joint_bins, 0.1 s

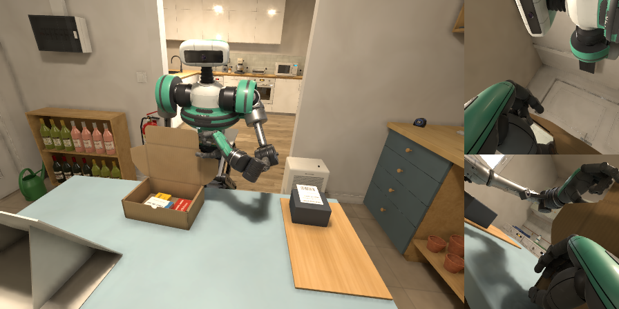R joints -4 12 -30 119 57 -25 -52, 413 88 841, 46 60 -65, 40 51 76, 21, tips 15 29 125, 21 65 125, 4 65 125, -13 65 122, -27 67 109. L joints 39 24 -10 85 138 -96 -98, 455 96 1044, -3 -96 -26, 54 21 -81, 30, tips 15 -16 124, 15 -78 125, 6 -44 74, -10 -40 66, -22 -39 60. Torso joints 220. Base. Camera 1113 345 1341, -89 -17 -43, -21 98 4

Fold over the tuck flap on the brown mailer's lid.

128 128 128 128 128 128 128 57 128 128 128 128 128 128 128 128 128 128 128 128 128 128 128 127 129 127 128 129 133 139 78 128 128 128 128 128 128 128 128 128 128 128 128 128 128 128 128 128 128 128
